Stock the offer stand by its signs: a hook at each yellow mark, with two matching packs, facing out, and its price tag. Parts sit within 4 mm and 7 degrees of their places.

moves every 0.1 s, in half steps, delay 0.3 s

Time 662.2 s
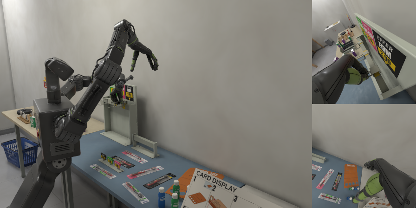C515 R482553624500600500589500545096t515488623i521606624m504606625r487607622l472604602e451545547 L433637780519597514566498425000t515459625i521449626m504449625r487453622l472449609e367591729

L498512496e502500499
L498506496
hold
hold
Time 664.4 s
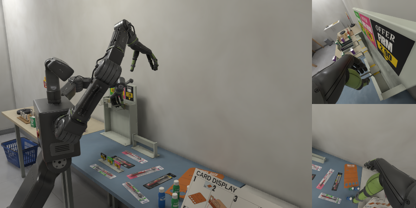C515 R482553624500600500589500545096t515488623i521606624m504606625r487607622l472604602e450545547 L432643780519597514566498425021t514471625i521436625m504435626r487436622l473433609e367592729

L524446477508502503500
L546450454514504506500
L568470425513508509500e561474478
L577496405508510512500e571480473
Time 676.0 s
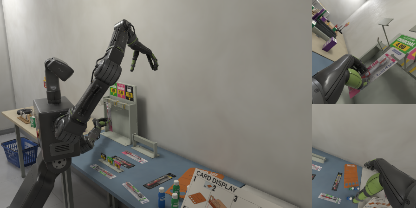C515 R482553624500600500589500545096t515488623i521606624m504606625r487607622l472604602e451545547 L403679804573494568568514428017t516470625i521437626m504439625r488442622l473442609e387677680

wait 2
L503496496
L506496495
L512494494499502498500
L517492494
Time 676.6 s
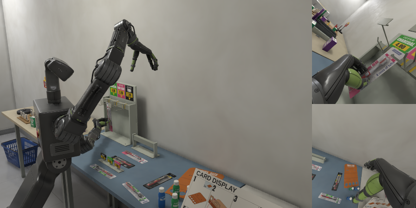C515 R482553624500600500589500545096t515488623i521606624m504606625r487607622l472604602e451545547 L404679804573494568568514428017t516470625i521437626m504439625r488442622l473442609e387677680

L515494495499502498500e499502498
L511494495
L506496495
L506496490
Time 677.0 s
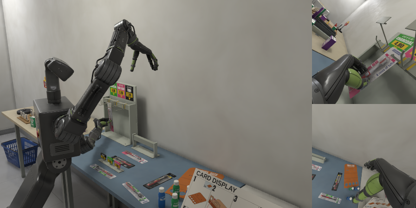C515 R482553624500600500589500545096t515488623i521606624m504606625r487607622l472604602e451545547 L406679803574494567568513427017t516470625i521437626m504439625r488442622l473442609e388677679

L510496484
L514498479
L518498478
L517496480
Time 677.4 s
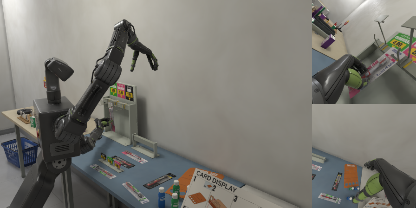C515 R482553624500600500589500545096t515488623i521606624m504606625r487607622l472604602e451545547 L408679802574494567567512427017t516470625i521437626m504439625r488442622l473442609e388677678

L512496485
L506496490e498502492
L502500495e494504496
L498504496e496502500
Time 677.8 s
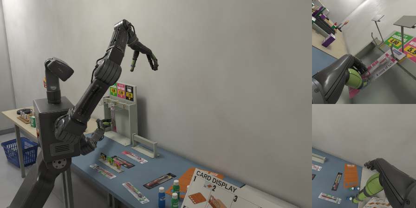C515 R482553624500600500589500545096t515488623i521606624m504606625r487607622l472604602e451545547 L412679798574494567567512427017t516470625i521437626m504439625r488442622l473442609e391677674

L499506498e496500502
L499506498
hold
L499500498
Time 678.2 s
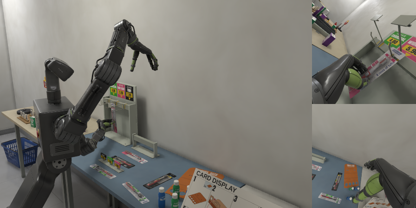C515 R482553624500600500589500545096t515488623i521606624m504606625r487607622l472604602e451545547 L413680797574494567567512427017t516470625i521437626m504439625r488442622l473442609e391678673

hold
hold
Lt500497499i500501499
Lt500499500i500501500m500501500
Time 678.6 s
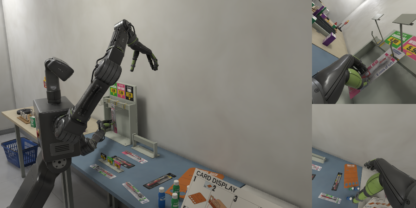C515 R482553624500600500589500545096t515488623i521606624m504606625r487607622l472604602e451545547 L413681797574494567567512427017t516470625i521437626m505439625r488442622l473442609e390677673

Lt500501500i500499500m500499500r500499500l500499500
Lt500503500i500497500m500496500r500496500l500496500
Lt500505500i500495500m500494500r500494500l500494500
Lt499505500i500495500m500494500r500491500l500489500
Lt499502500r500492500
Li500499500l500494500
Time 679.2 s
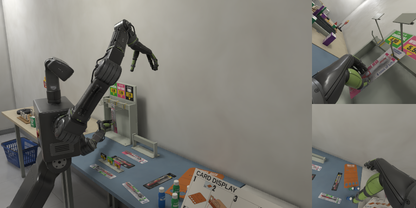C515 R483553624500600500589500545096t515488623i521606624m504606625r487607622l472604602e451545547 L413681797574494567567512427020t516472625i521436626m504438625r488441622l473441609e390677673

hold
Lr500500499
hold
hold
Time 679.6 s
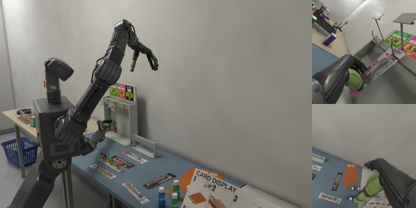C515 R482553624500600500589500545096t515488623i521606624m504606625r487607622l472604602e451545547 L413681797574494567567512427029t516475625i521431626m504432625r488431622l473430609e390677673

hold
L498496496
hold
L496498497
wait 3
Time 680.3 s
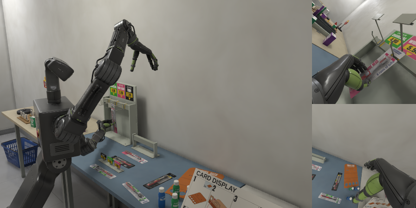C515 R482553624500600500589500545096t515488623i521606624m504606625r487607622l472604602e451545547 L413681797574494567567512427029t516475625i521431626m504432625r488431621l473430609e390678673

L491496491
L483496480500502500500e472520480
L489498461504508504500e444534470
L501498444509518509500e420538462
L518498426511528512500
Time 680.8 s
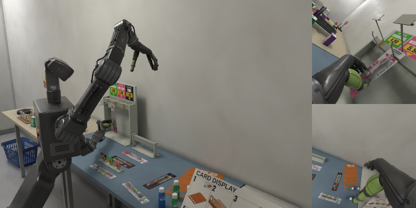C515 R483553624500600500589500545096t515488623i521606624m504606625r487607622l472604602e451545547 L412681796574494567567512427029t516475625i521431626m504432625r488431621l473430609e389678672

L534500411513538516500
L549504401512544519500
L559506394512548519500
L564508391509550518500e401502494
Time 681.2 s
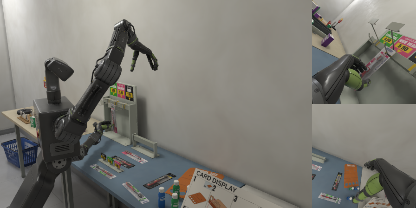C515 R482553624500600500589500545096t515488623i521606624m504606625r487607622l472604602e451545547 L413681784582496557557520420029t516475625i521431626m504432625r488431621l473430609e374686664

L568508391506552517500
L571508392504552516500
L574508393502552517500
L572506394503552519500
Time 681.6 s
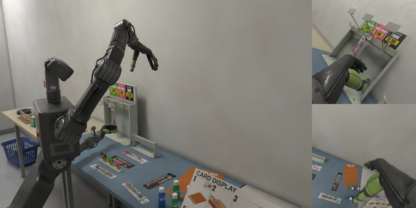C515 R482553624500600500589500545096t515488623i521606624m504606625r487607622l472604602e451545548 L426683761596505526523532408029t516475625i521431626m504432625r488431621l473430609e353689659

L569506393503552519500
L567508390503550519500
L564508387504550521500
L559508385505550522500e489444620
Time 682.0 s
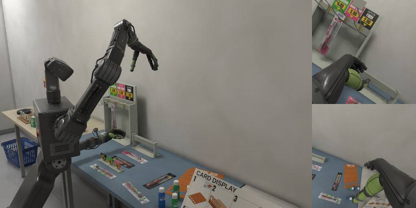C515 R482553624500600500589500545096t515488623i521606624m504606625r487607622l472604602e451545548 L441686736598518488483533407029t516475625i521431626m504432625r488431621l473430609e337685668

L550508387505548524500e508432631
L536510403505540522500
L526508419504532521500e536432598
L524504423505530520500e544450570
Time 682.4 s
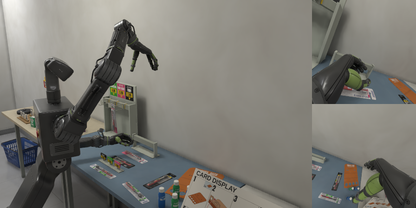C515 R482553624500600500589500545096t515488623i521606624m504606625r487607622l472604602e451545548 L455690709583532454445529422029t516475625i521431626m504432625r488431621l473430609e332677688

L521504422507528519500e541490524
L520508420508526521500e541520493
L518510415508526525500
L517510410511528526500
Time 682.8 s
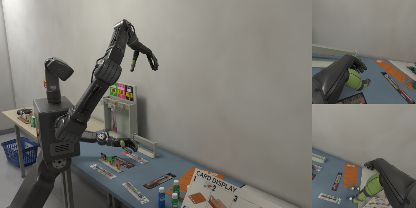C515 R482553624500600500589500545096t515488623i521606624m504606625r487607622l472604602e451545547 L461693689561545435422520440029t516475625i521431626m504432625r488431621l473430609e338664708

L515510410514526527500
L512510413514522527500
L509510417515518526500
L508508418518516527500
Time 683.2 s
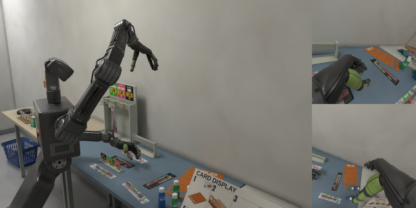C515 R482553624500600500589500545096t515488623i521606624m504606625r487607622l472604602e451545547 L464696670538558428409508459029t516475625i521431626m504432625r488431621l473430609e349669705

L506506423521514523500
L506506428522510522500
L504506433522506520500
L502504436522504518500
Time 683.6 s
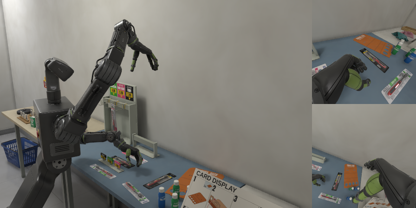C515 R483553624500600500589500545096t515488623i521606624m504606625r487607622l472604602e451545548 L465699652514571431404492473029t516475625i521431626m504432625r488431621l473430609e362673700

L502502441526502516500
L502500445527500513500
L502500447528498511500e562490464
L500500451530496510500e561486465
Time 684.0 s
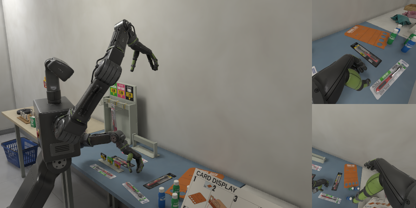C515 R483553624500600500589500545096t515488623i521606624m504606625r487607622l472604602e450545547 L466701637498583444405482476029t516475625i521431626m504432625r488431621l473430609e377675693

L499498453528494506500e555490459
L500498455529492503500
L499496458529490499500
L499492458530490496500
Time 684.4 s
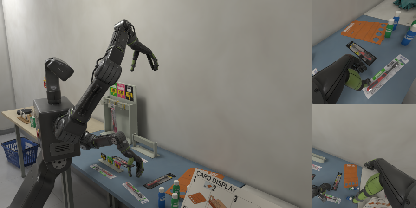C515 R483553623500600500589500545096t515488623i521606624m504606625r487607622l472604602e451545547 L466702627491592462407479470029t516475625i521431626m504432625r488431621l473430609e390673684

L498490461529490495500e541484452
L496490462527488491500e547476460
L497490468521490492500e541476470
L496492479515494495500e527482478
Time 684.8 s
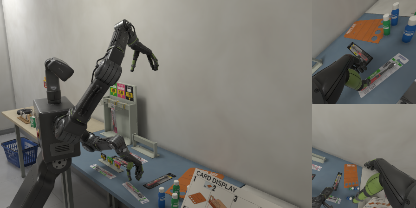C515 R483553623500600500589500545096t515488623i521606624m504606625r487607622l472604602e451545547 L467702618493598483409486460029t516475625i521431626m504432625r488431621l473430609e400672673

L497494490e514488488
L496498497502500499500
hold
hold
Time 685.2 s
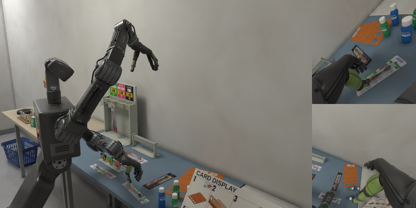C515 R483553623500600500589500545096t515488623i521606624m504606625r487607622l472604602e450545548 L467700612499600499412499453029t516475625i521431626m504432625r488431621l473430609e408667666

hold
hold
hold
L497498504
hold
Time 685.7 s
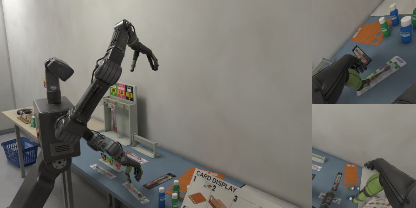C515 R483553623500600500589500545096t515488623i521606624m504606625r487607622l472604602e451545547 L467700611499600500412500452029t516475625i521431626m504432625r488431621l473430609e408667666

hold
hold
L496508500t499502500i500498500m500498500r500498500l500498500e502498504
L493520499e504496507
L493538499502500499500l500498500e506492512
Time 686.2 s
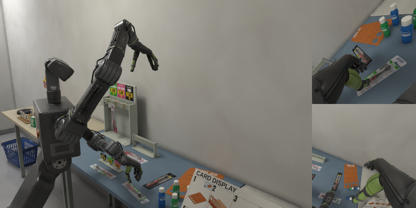C515 R483553623500600500589500545096t515488623i521606624m504606625r487607622l472604602e451545547 L467700612499600500412499452029t516475625i521431626m504432625r488431621l473430609e408667666

L494548501501500497500e509488513
L494542501e503492510
L496528502e499500503
L498514501
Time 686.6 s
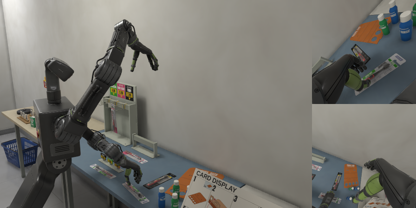C515 R483553623500600500589500545096t515488623i521606624m504606625r487607622l472604602e450545548 L466705611500600501412500453032t515477625i521429626m504430626r488429621l473428609e409666667

hold
hold
hold
Lt500492500i500507500m500505500r500504500l500505500
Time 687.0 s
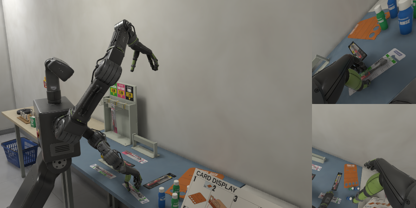C515 R483553623500600500589500545096t515488623i521606624m504606625r487607622l472604602e451545547 L466712612500600501412501452033t515477625i521429626m504430626r488429621l473427609e409666669

hold
Lt500493500i500507500m500506500r500504500l500505500
Lt500493500i500507500m500506500r500504500l500505500
Lt500499499i500502499m500506499r500504500l500505500
Lm500506500r500504500l500505500
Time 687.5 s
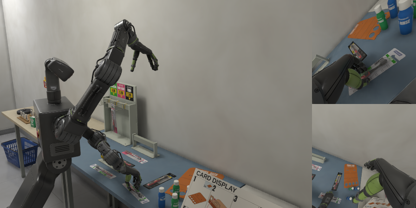C515 R483553623500600500589500545096t515488623i521606624m504606625r487607622l472604602e450545548 L466712611500600500412501453021t515471625i521435626m504434626r488433621l473432609e409666669

Lt501492498i499505499m500501500r500509500l500507500
Lt501486497i499507499m500500499
Lt501482495i499508498m500501498
Lt501484495r500502499
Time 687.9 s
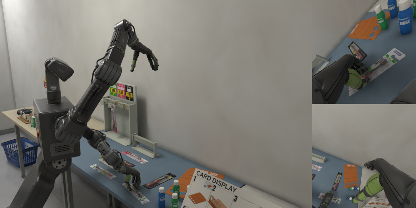C515 R483553623500600500589500545096t515488623i521606624m504606625r487607622l472604602e450545548 L466712611500600501412501453018t515471625i521437625m504439626r488438621l473438609e409666669

Lt501485496i500508498r500503499
hold
Li500509497r500502499
L497496499t500487496i500508497r501503499
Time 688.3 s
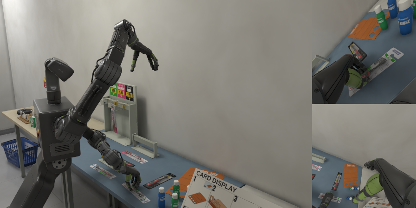C515 R483553623500600500589500545096t515488623i521606624m504606625r487607622l472604602e451545547 L466712611500600501412501453016t515468625i521438626m504438625r487441622l473442609e409666669

L498488501t500490497i500507498m500501500r501502499
L496478502498500501500t499491498i500506499
L496472509490496507500t499492498i499505499
L495468516479492513500t499493499r500501499
L497464524471490517500t499493498i500504499m499500500
L495464530463490519500t499494498
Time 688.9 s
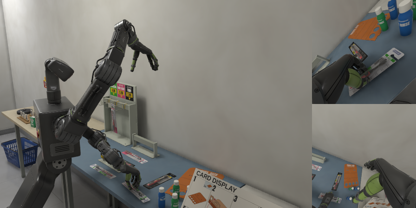C515 R483553623500600500589500545096t515488623i521606624m504606625r487607622l472604602e451545547 L466710611500600500412500453016t515469625i522438626m504438625r488441622l473442609e409665669

L492466533458490519500r500501500
L491470536455490518500r500501500
L492474538453490513500t500494499m501500500e458510550
L495474543450490507500
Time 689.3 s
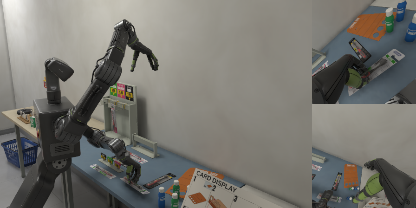C515 R483553623500600500589500545096t515488623i521606624m504606625r487607622l472604602e450545548 L465703615489597479417479449017t515470625i521438626m504438625r488441622l473442609e407666675

L495474552447488502500
L496474563445486494500i499503499
L497474573446484487500
L498476580452482480500i500503499
